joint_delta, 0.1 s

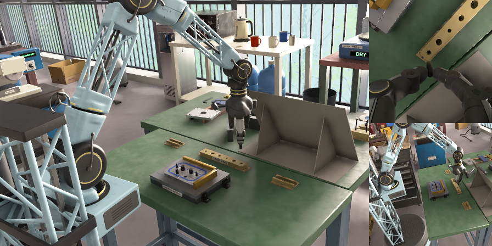R joints 11 28 -12 107 11 44 -58, 664 -206 136, 4 2 -100, 87 50 5, 5, tips 0 -16 175, 30 108 170, 0 12 178, -30 105 172. Torso joints 492. Camera -524 -843 767, 74 56 -38, 57 -82 -9

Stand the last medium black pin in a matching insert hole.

R498490499499495512505495t500514494i500495503m500479490r500495502
